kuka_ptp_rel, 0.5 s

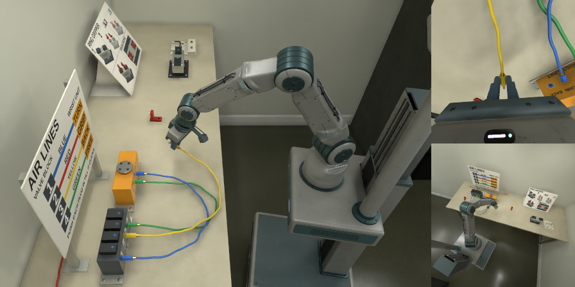R joints -27 29 -29 107 11 31 18, 608 10 81, 30 -13 -95, 40 92 0, 14. Torso joints 479. Base. Camera 361 852 976, 8 -70 -71, -99 -15 4

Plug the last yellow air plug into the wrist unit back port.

PTP_REL {A1 8.49, A2 4.42, A3 15.45, A4 -9.67, A5 0.92, A6 1.95, A7 -23.75}
GRIP(0.0)
